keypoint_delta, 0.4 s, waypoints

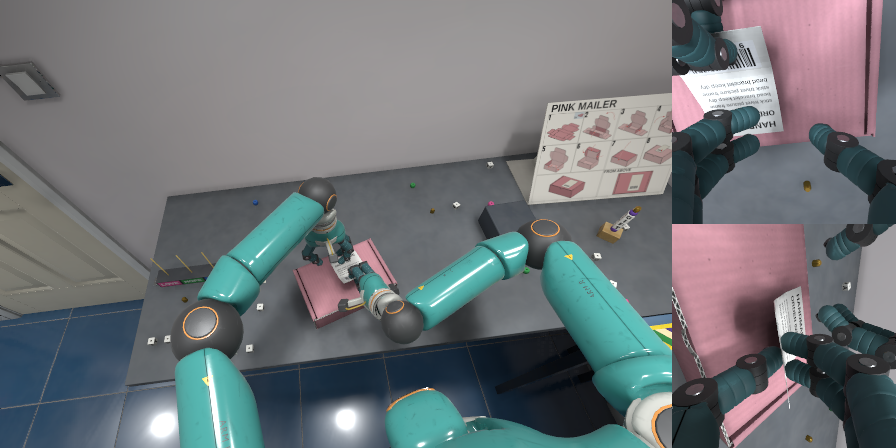R 15 725 337, -30 67 68, -19 -74 64, 0, tips 0 -9 145, 12 6 146, -12 8 146. L -51 714 384, 4 100 -3, -97 3 -23, 35, tips 0 27 145, 12 -25 147, -12 -26 147. Base. Camera 848, -4 83 56, 100 5 0

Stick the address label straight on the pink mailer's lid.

R502521495500503496499496502t500501499i500499500m500499500 L538531524495500488500502502t500500500i500500500m500500500 B500500500
